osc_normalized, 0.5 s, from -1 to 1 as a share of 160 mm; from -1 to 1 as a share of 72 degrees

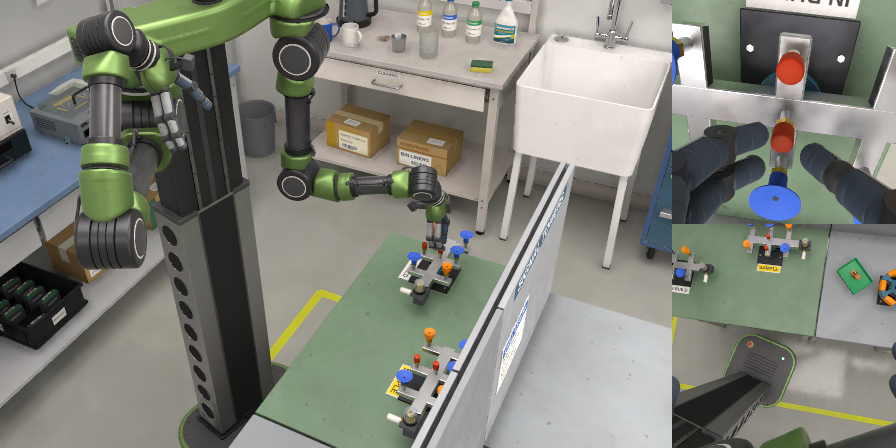R 234 -231 1605, 32 22 -92, 47 -88 -5, 126, tips 0 -75 146, 12 74 147, -12 74 147. L 382 431 980, 20 -2 -98, -25 97 -7, 20, tips 0 19 146, 12 -18 146, -12 -19 147. Base. Camera 1282 -936 2285, -55 57 -61, 74 67 -3

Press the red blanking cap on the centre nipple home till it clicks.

[0.000, 0.000, 0.000, 0.000, 0.000, 0.000, -1.00, 0.000, 0.000, 0.000, 0.000, 0.000, 0.000, 0.000, 0.000, 0.000, 0.048, -0.108, -0.021, 0.009, 0.034, 0.000, 0.68, 0.000, 0.000, 0.000, 0.000, 0.000, 0.000, 0.000, 0.000, 0.000, 0.000, 0.000, 0.000]
